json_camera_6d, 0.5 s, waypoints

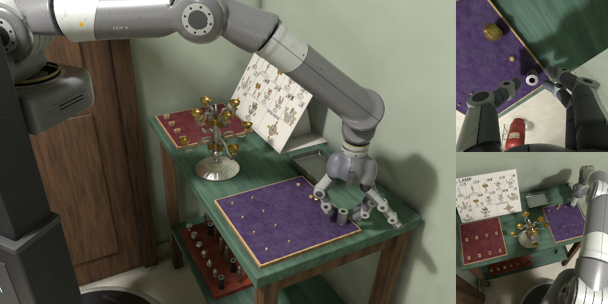R 289 148 1029, 0 86 52, 95 15 -26, 44, tips 0 -35 176, 30 32 178, 0 33 178, -30 124 157. Base. Camera 712, -1 -86 -51
{"arm": {"position": [0.289, 0.148, 1.029], "rotation": [0.301, -0.494, 0.815, 0.953, 0.153, -0.260], "gripper": 0.044, "thumb": [0.000, -0.035, 0.176], "index": [0.030, 0.032, 0.178], "middle": [0.000, 0.033, 0.178], "ring": [-0.030, 0.124, 0.157]}, "base": [0.000, 0.000, 0.000]}

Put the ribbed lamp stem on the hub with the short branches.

{"arm": {"position": [0.288, 0.150, 1.030], "rotation": [0.302, -0.489, 0.818, 0.953, 0.143, -0.266], "gripper": 0.026, "thumb": [0.000, -0.024, 0.176], "index": [0.030, 0.023, 0.178], "middle": [0.000, 0.024, 0.178], "ring": [-0.030, 0.124, 0.157]}, "base": [0.001, 0.000, 0.001]}
